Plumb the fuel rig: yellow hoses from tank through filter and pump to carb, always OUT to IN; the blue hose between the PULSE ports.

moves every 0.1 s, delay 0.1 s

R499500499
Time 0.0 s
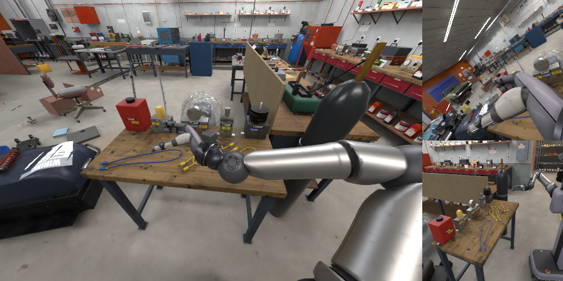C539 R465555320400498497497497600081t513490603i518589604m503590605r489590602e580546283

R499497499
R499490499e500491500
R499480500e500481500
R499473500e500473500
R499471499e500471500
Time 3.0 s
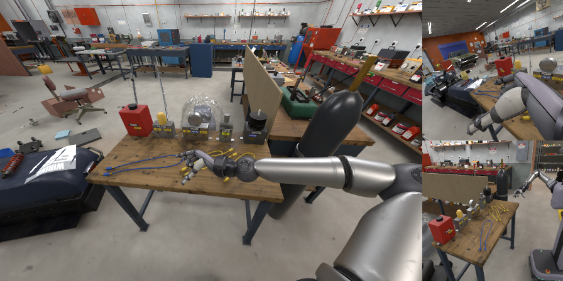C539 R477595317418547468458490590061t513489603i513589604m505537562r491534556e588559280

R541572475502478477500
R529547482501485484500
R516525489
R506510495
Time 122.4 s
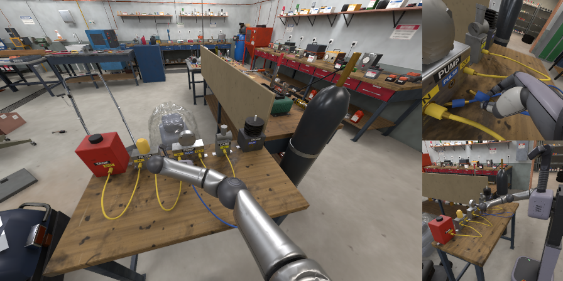C539 R467634359498585553600501502004t513527604i514550605m505537553r492537547e511594304

R486477460500523499500e469443494
R488478465500522500500e470452491
R490481471500518500500
R493486481500512500500
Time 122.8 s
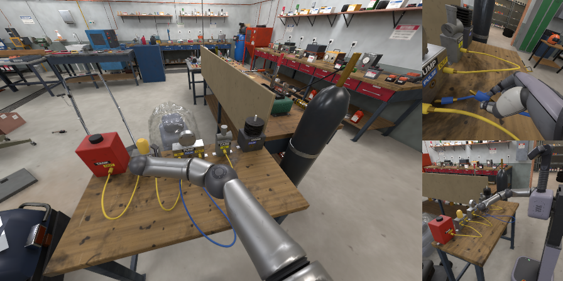C539 R464629349510584553598500482004t513527604i514550605m505537553r492537547e504581303

R496492489500507500500
hold
Re497495498
hold
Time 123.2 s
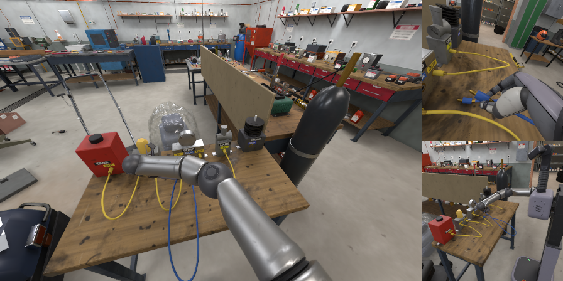C539 R462626345514584552596500474004t514527604i514550605m505537553r492537547e500576301

hold
hold
hold
R503504506500495500500
R507509514500490500500e509494505
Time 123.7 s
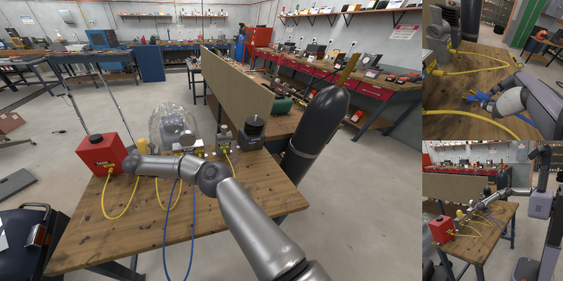C539 R462626345514584552596500473004t514527604i514550605m505537553r492537547e499575301

R512515525500483500500e516494509
R515519532500479500500e521496511
R517522536499476500500e525498512
R517523538500475500500e528502512
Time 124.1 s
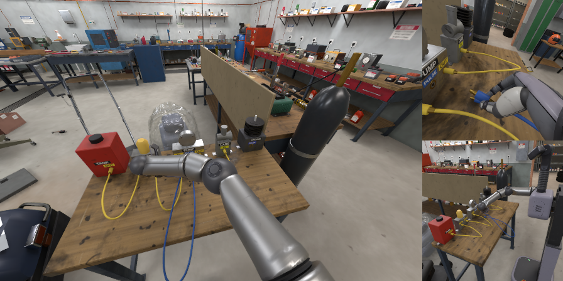C539 R466631353505584554600500491004t514527604i514550605m505537553r492537547e506574304

R515522539500477500500e523503509
R512519539500480500500e517508507
R506514535500487500500e505510502
R503510529
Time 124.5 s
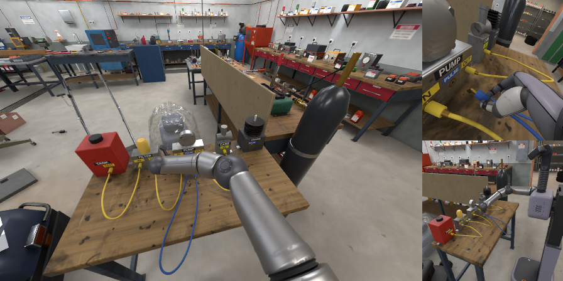C539 R470638366492585553599500515004t515527604i513550605m505537553r492537547e511576306

R500505518
R499502509
hold
hold
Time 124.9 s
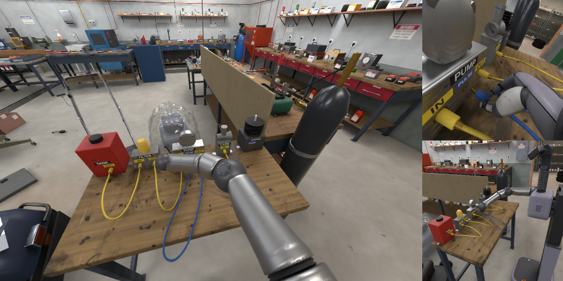C539 R470641372490585552598500519004t516527604i513549605m505537553r492537547e510579305

hold
hold
R499498500500496500500t501528487
R499498501500494500500
R499497504500494500500
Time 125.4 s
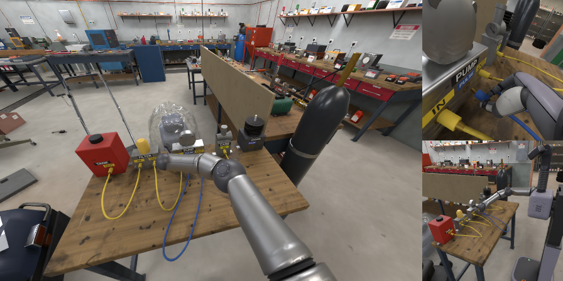C539 R470641372489585552598500520004t516527604i513549605m505537553r492537547e510579305

R499498505
R498498507
R498499507
R498499505
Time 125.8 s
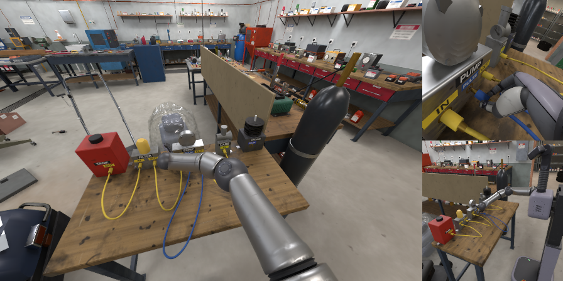C539 R469640374487585552597500525004t516527604i513550605m505537553r492537547e510578305

hold
hold
hold
hold
